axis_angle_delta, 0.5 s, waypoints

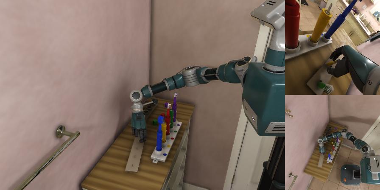R 516 -259 900, 0 0 -100, -18 98 0, 31, tips 15 24 125, 24 70 125, 7 70 125, -10 40 66, -22 39 60. Base. Camera 489 792 1703, 2 -89 -46, -100 -3 1

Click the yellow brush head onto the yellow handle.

position: 0.0 0.0 0.1; rotation: 0.82 -0.56 -0.08 0.5; gripper: 1.6; thumb: 0.0 0.9 0.0; index: 0.0 -0.7 0.0; middle: 0.0 -0.9 0.0; ring: 0.0 -0.1 -0.1; little: 0.0 0.0 -0.1
base: 0.0 0.0 0.0
